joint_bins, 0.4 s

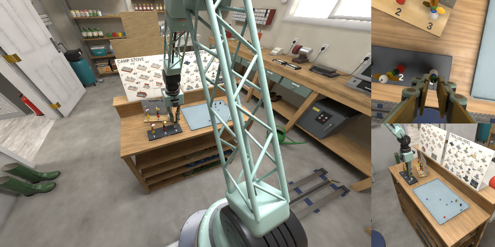R joints -2 36 115 0 30 2, 713 27 952, -1 0 -100, 0 -100 0, 18. Torso joints 150. Camera 58 182 1582, 67 -25 -70, -34 -94 0

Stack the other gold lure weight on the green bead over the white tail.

128 128 128 128 128 128 40 128
